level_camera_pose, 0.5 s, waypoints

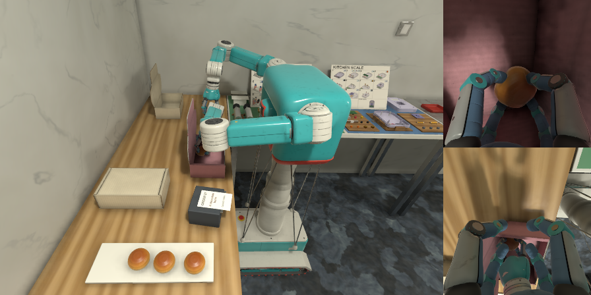R -45 526 1033, -10 99 -6, 74 3 -68, 40, tips 0 -27 124, 27 0 123, 0 26 123, -27 0 123. L -75 656 890, -27 96 -2, -69 -21 -70, 38, tips 0 26 123, 28 0 123, 0 -26 123, -28 0 123. Base. Camera 692, 2 59 81, 100 -3 0
R489631508490599494574503432040t500500500i500500500m500500500r500500500 L481664473473596498431479430038t500500500i500500500m500500500r500500500 B500500500

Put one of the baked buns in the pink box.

Ri500500501m500500501 L481667472473596498431479430068t500515500i513500500m500485500r486500500
